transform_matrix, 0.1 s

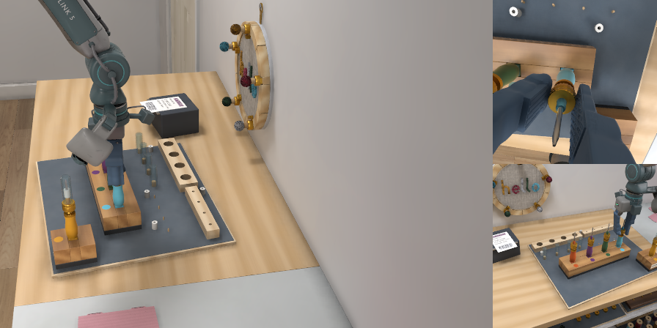R 495 122 132, 0 0 -100, 5 -100 0, 24. Base. Camera 625 -1000 822, 11 86 -51, 99 -10 4
matrix: 0.999 0.050 0.001 0.495 0.050 -0.999 -0.001 0.122 0.001 0.001 -1.000 0.132; gripper: 0.024
base: 0.000 0.000 0.000

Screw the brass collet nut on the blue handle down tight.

matrix: 1.000 0.028 0.001 0.495 0.028 -1.000 -0.001 0.122 0.001 0.001 -1.000 0.132; gripper: 0.000
